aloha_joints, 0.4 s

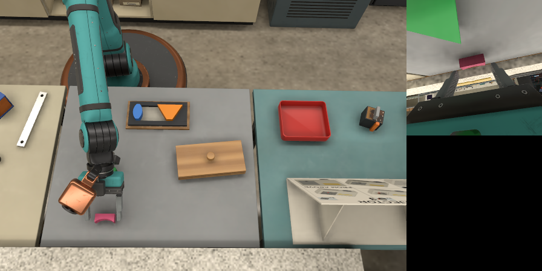R joints -9 -1 117 -24 17 29, 774 89 35, 75 0 -66, 0 100 0, 74. Camera 1022 325 1050, -44 3 -90, 0 100 3
[-0.160, -0.014, 2.039, -0.416, 0.290, 0.504, 0.68]

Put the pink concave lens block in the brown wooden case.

[-0.159, -0.007, 2.051, -0.440, 0.272, 0.529, 0.68]
